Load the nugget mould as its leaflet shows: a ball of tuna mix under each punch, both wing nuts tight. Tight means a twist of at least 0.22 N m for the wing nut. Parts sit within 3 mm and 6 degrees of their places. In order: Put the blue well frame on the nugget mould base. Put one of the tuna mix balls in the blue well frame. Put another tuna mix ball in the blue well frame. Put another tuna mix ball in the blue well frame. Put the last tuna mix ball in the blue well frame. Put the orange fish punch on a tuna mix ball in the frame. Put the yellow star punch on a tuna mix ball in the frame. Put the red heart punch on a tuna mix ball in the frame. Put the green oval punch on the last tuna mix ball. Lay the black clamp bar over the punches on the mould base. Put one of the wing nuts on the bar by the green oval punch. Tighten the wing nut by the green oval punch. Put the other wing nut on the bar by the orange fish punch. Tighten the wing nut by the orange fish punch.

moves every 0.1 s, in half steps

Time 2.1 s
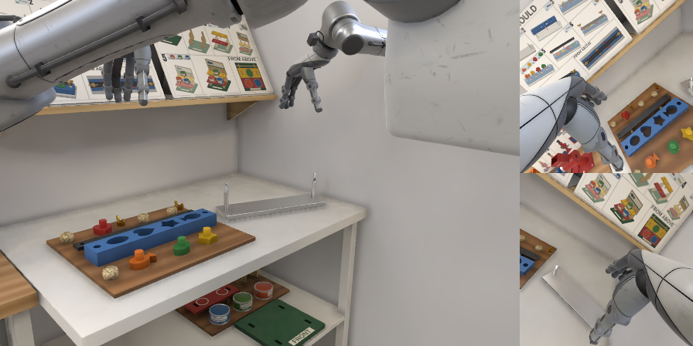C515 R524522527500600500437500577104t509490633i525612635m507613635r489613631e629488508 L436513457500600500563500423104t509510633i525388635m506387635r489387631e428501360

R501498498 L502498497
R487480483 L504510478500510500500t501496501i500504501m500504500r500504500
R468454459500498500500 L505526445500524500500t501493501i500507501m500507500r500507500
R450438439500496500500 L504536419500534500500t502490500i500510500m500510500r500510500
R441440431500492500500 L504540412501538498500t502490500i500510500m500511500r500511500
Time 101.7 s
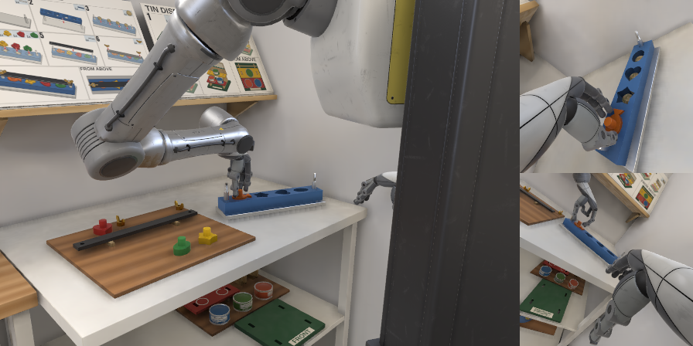C515 R573585495480594527443466575104t509490633i525612635m507613635r489613631e640550388 L484582531499600505468505405034t514474634i526424635m507424635r489456571e432531430

L491432458
L482446429498500499500
L475480404496500499500
L471504393496500499500e461476411
L471510393496500499500
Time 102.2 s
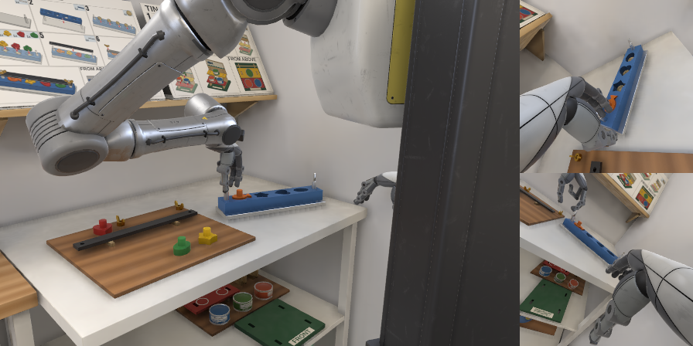C515 R573585495480594527443466575104t509490633i525612635m507613635r489613631e640550388 L478574510499600504468504405034t514474634i526424635m507424636r489456571e422525414

L472512391496500499500
L472514391494500500500
L473514394494500500500
L474516398496498499500
L480530414
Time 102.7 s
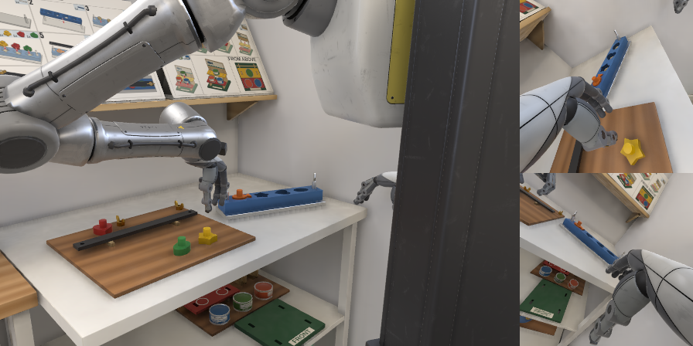C515 R573585495480594527443466575104t509490633i525612635m507613635r489613631e640550388 L470578483500600501469501405034t514474634i526424635m507424636r489456571e416517387

L484544436497500500500
L493532465
L499512489
hold
hold
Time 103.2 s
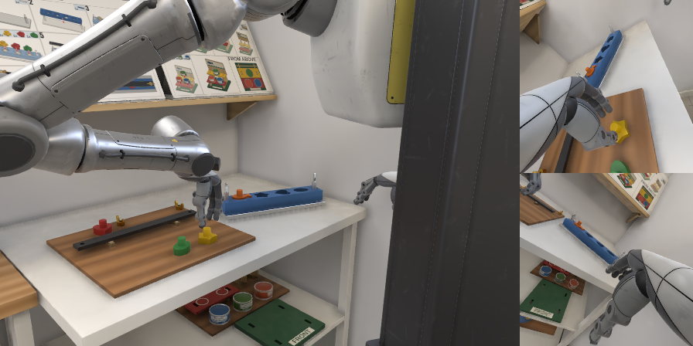C515 R573585495480594527443466575104t509490633i525612635m507613635r489613631e640550388 L469584477500600500469500405034t514474634i526424635m507424636r489456571e417516379

hold
hold
L500510494
L497524495
L498526496
L501522498
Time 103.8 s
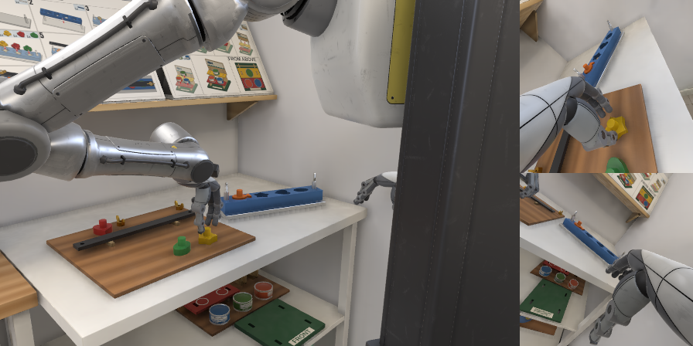C515 R573585495480594527443466575104t509490633i525612635m507613635r489613631e640550388 L468588476500600500469500405034t514474634i526424635m507424636r489456571e418517378

L503512497
hold
hold
hold
Lt500497500i500502500m500504500
Lt501496500i500504500m500505499
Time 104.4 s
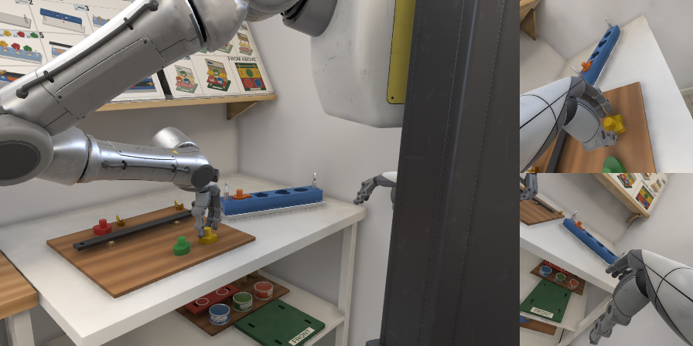C515 R573585495480594527443466575104t509490633i525612635m507613635r489613631e640550388 L468589476500600500469500405033t515474634i526424635m507425636r489456571e419518378

Lm500506499
Lt501496500i500504500m500505500
Li500504500m500504500
Lt500497500m500504500
Lt500497500i500504500m500505500
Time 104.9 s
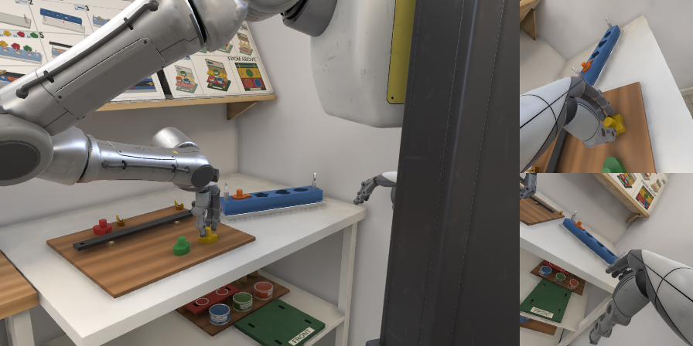C515 R573585495480594527443466575104t509490633i525612635m507613635r489613631e640550388 L468589476500600500469500405021t515469634i526431635m507433635r489456571e419518378

Lt501497500i500504500
Lt501497500i500504500m500504500
Lt501497500i500504500m500505500
Lt501496500i500504500m500505500
Lt500501500i500504500m500499500
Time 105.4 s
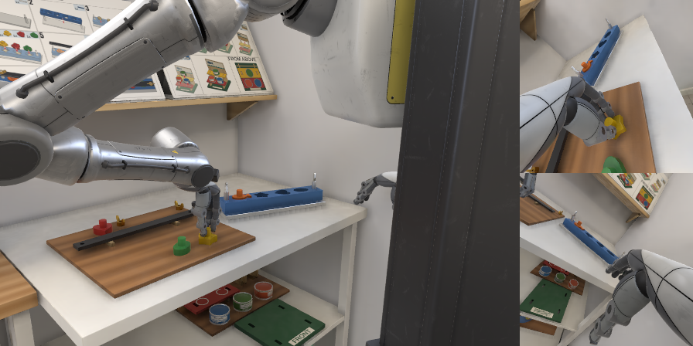C515 R573585495480594527443466575104t509490633i525612635m507613635r489613631e640550388 L468589476500600500469500405012t516466634i526436635m507438636r489456571e419518378

Li500504500
Lt500499500i500501500m500502499
Lt501490498i499502499m500506498r500500499
Lt502485496i499504498m499508497r500500497
L506478508t501487497m499506498
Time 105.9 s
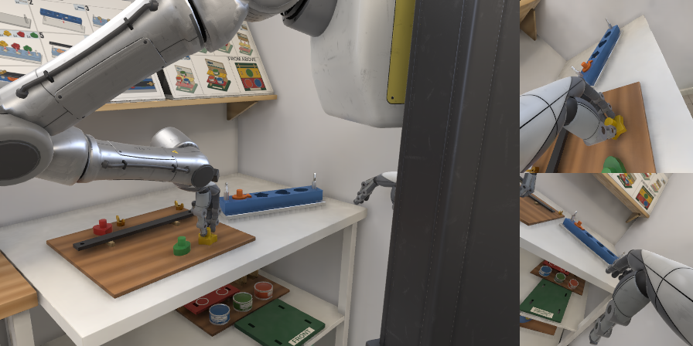C515 R573585495480594527443466575104t509490633i525612635m507613635r489613631e640550388 L468589476500600500469500405010t516465634i525438635m507439635r489456570e419518378

L515440526499498502500t501487496i499505498m499507497r500500497
L528428550499492502500t501485496i499506498m500508497r500500497
L541448578500488500500t501484495i498507498m500509496r500500497
L551472594500486500500t501483494i498508497r500500497
L553484601500486500500t501482494m499510495r500499497
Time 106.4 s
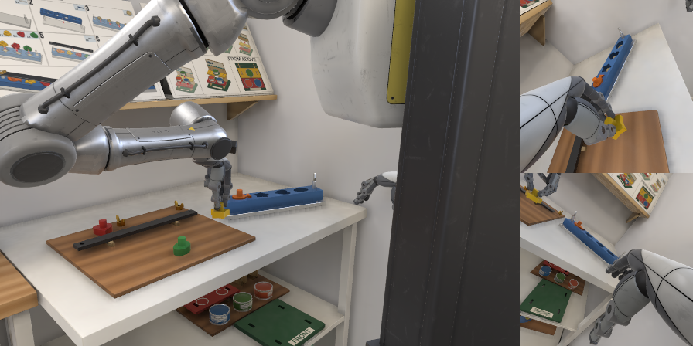C515 R573585495480594527443466575104t509490633i525612635m507613635r489613631e640550388 L475577491500600500476500403009t516464634i525438635m507439636r489456565e420525394

L553488601502486501500t502480493i498510497m499511495r500499497
L554488600502486501500t502480492i498510496r500499497e550544610
L554488600502486501500t501480493r500499498e553534610
L552490598502486501500t501480493
L551490600503486500500t501480493r500498499
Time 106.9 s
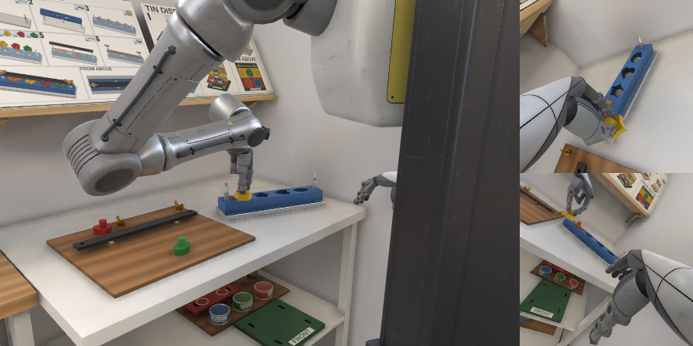C515 R573585495480594527443466575104t509490633i525612635m507613635r489613631e640550388 L487575516500600499488499401009t516464634i525438635m506439635r489455561e434536423

L551490600503484500500t501480493
L547502589502486501500t501480493
L539524571502490501500t501480493
L526530546503492500500t501480493
L511516520503496500500t501480493
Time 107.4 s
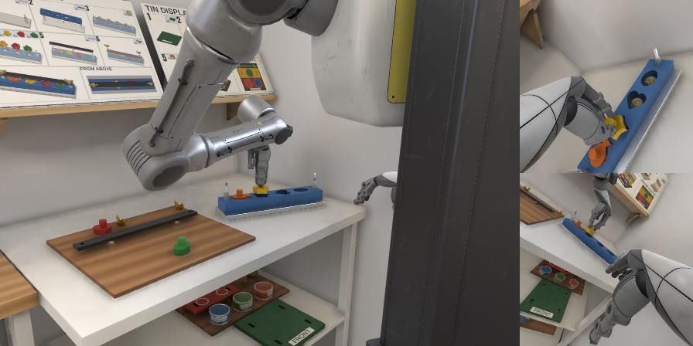C515 R573586496480594527443467575104t509490633i525612635m507613635r489613631e640550388 L500578540500600499500499400009t516464634i525438635m506439635r489453560e450540442

Lt501480493
Lt500480493
Lt500480493
Lt500480493i499509497
Lt500480493
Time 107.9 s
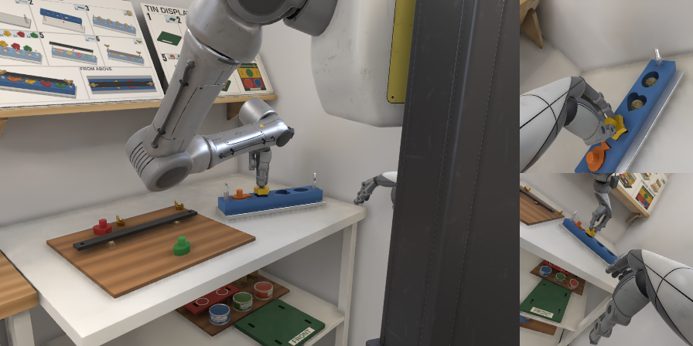C515 R573585495480594527443466575104t509490633i525612635m507613635r489613631e640550388 L500579540500600500500500400009t516464634i525438635m506439635r489453560e451540442

L500502497505504504500t500480493
L501506496508508507500t500480493
L501508496506506505500t500480493
L500506497t500480493m500511494
L501506498t500480493
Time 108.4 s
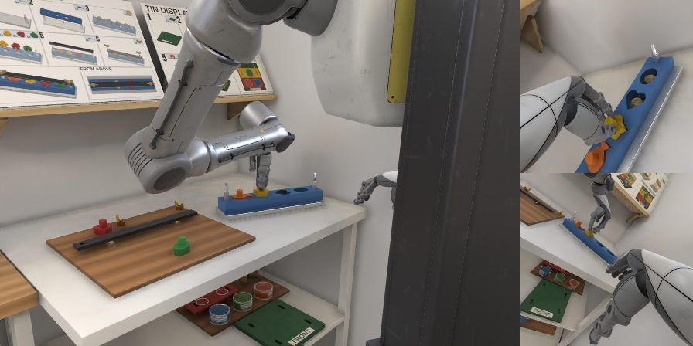C515 R573585495480594527443466575104t509490633i525612635m507613635r489613631e640550388 L500581540496600504497503400008t516464634i526438635m507439635r489453560e450541441

L501506498t500480493
L501510498t500480493m499511495
L500512497t499480493
L497512497t499481493
L497510497t499482494i498510496
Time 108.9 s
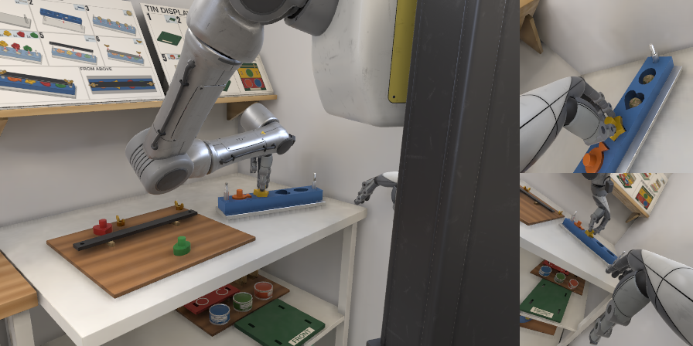C515 R573585495480594527443466575104t509490633i525612635m507613635r489613631e640550388 L500582541496600504497504400008t516462633i526437636m507439635r489453560e451541441

Lt499482494m499512494
Lt499483494i497512495
L495506496t499483494
L495500496t499483494
L495494496t499483494
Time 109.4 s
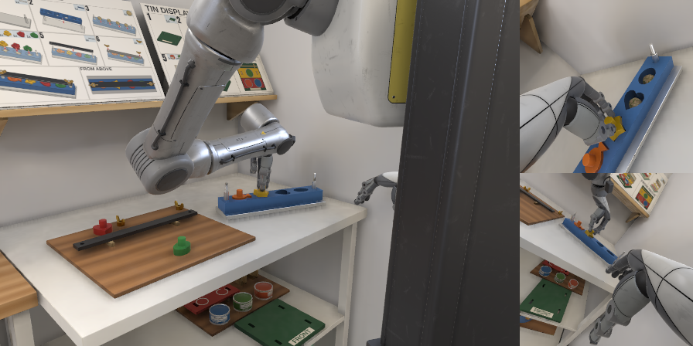C515 R573585495480594527443466575104t509490633i525612635m507613635r489613631e640550388 L500582540496600504497504400008t517462633i526437635m506439635r489453560e451541441

L497488497t499483494
L498486499t499482494e491490508
L500488497t499482494i498511496e491490508
Lt499482494e497496503
Lt499482494m500511495
